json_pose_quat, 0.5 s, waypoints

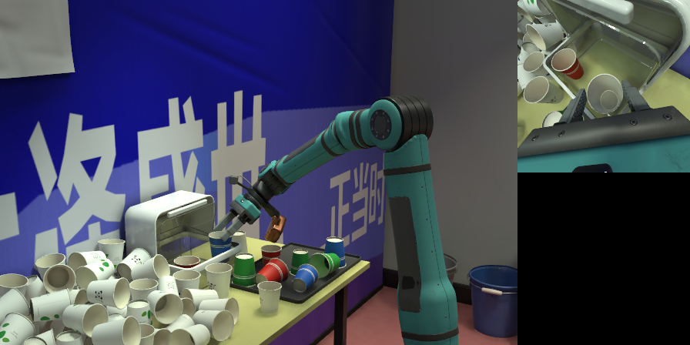R 721 -229 838, 54 51 -67, 69 -73 0, 64. Camera -174 1451 1462, 41 -88 -23, -91 -42 0
{"arm": {"position": [0.721, -0.229, 0.838], "rotation": [0.152, -0.849, -0.336, -0.378], "gripper": 0.064}}

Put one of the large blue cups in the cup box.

{"arm": {"position": [0.720, -0.229, 0.810], "gripper": 0.063}}
